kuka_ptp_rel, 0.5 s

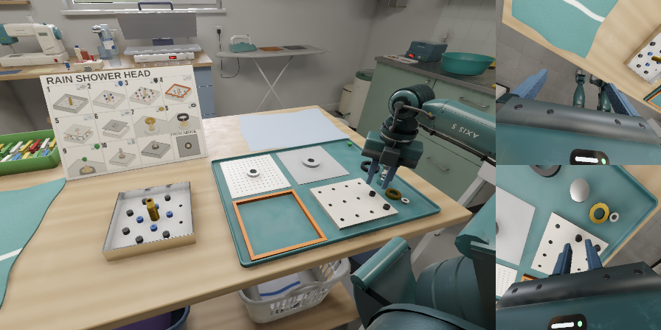R joints 111 105 -106 100 -95 95 -120, 289 -578 64, 0 0 -100, -90 -43 0, 25. L joints 119 44 -98 87 -70 103 -136, 481 244 253, 0 0 -100, 0 -100 0, 110. Torso joints 379. Base. Head -35 36. Camera 101 -50 443, 67 -46 -59, -57 -82 0

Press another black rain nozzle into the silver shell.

R: PTP_REL {A1 -0.78, A2 0.11, A3 -1.10, A4 -0.20, A5 -0.17, A6 -1.88, A7 -0.19}
